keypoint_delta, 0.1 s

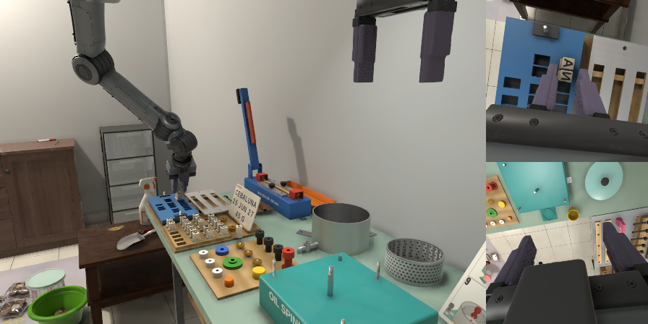R 190 -4 453, 0 100 0, 43 0 -90, 94. L -241 379 1216, -21 87 46, 91 0 42, 27. Base. Camera 455, 0 23 97, 100 2 0

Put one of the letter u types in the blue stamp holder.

R500500500 L505491479500499499500499499 B500500500
